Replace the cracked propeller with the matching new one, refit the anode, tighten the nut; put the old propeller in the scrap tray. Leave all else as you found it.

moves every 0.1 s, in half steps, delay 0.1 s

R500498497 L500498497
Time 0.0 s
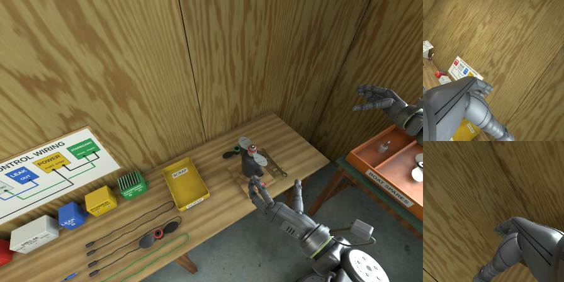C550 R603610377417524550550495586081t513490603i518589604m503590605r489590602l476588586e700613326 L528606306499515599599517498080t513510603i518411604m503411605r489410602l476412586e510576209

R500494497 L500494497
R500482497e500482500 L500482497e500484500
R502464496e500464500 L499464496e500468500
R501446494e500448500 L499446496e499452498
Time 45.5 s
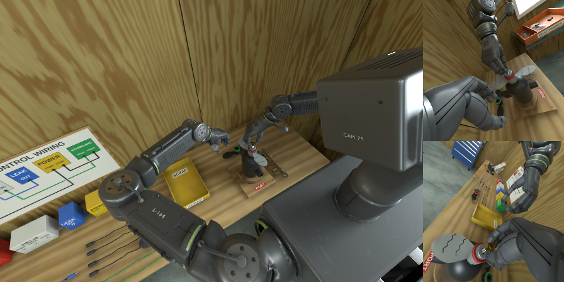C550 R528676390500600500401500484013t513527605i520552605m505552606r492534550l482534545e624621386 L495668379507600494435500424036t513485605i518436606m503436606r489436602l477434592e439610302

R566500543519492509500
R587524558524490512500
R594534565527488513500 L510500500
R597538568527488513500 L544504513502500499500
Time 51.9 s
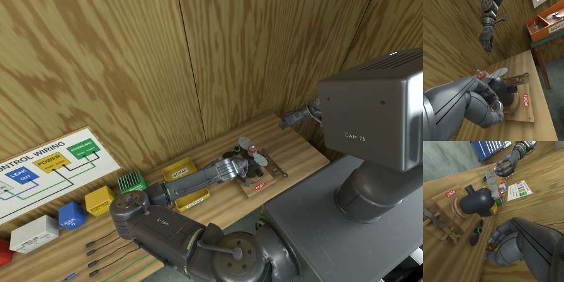C550 R571688422479590538406492466012t512527604i520551605m505551605r492536547l481535543e651620369 L514690356510599501457505410020t513477604i518445606m504442605r489451602l476449592e438628294

L489614471e513564473
L491618474e519566476
L492620476500498500500e523566478
L493618478e526566478
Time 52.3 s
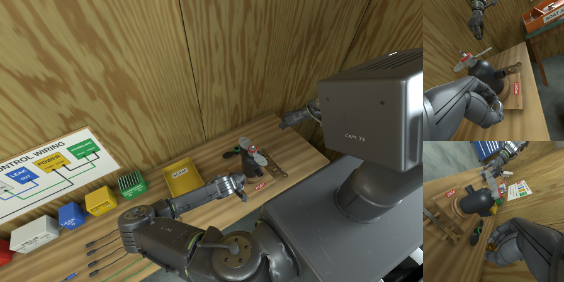C550 R571688422479590538406492466012t512527604i520551605m505551605r492536547l481535543e651620369 L512708352511599500457505410020t513477604i518445606m504443605r489451602l476449592e440636291

L493618478e530564480
L493614480
L495608486
L499590491
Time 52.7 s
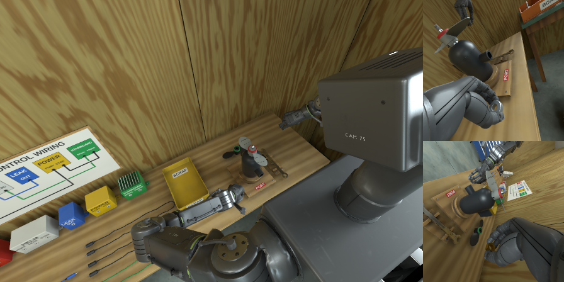C550 R571688422479590539406493466012t512527604i520551605m505551605r492536547l481535543e651619369 L511729349511599500457505410020t513477604i518445606m504443605r489451602l476449592e445647287

L499566496
L500542497
L499526498
L499516498
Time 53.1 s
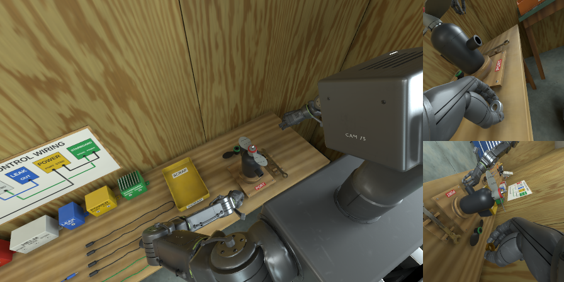C550 R571688422479590538406492466012t512527604i520551605m505551605r492536547l481535543e651619369 L511740349511599500457505410020t513477604i518445606m504443605r489451602l476449592e450655286

hold
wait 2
R499498498
hold
Lt501488497i499508498m500504499
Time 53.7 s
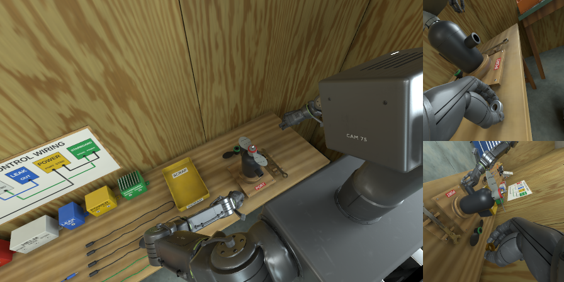C550 R571688422479590538406492466012t512527604i520551605m505551605r492536547l481535543e651620369 L511741349510599500457505410020t513477604i518445606m504443605r489451602l476449592e451656286

L499500498t499500500i500501500m500501500
Lt500501500i500499500m500499500r500499500l500499500
Lt500502500i500499500m500498500r500498500l500498500
Lt500502500i500498500m500498500r500497500l500497500
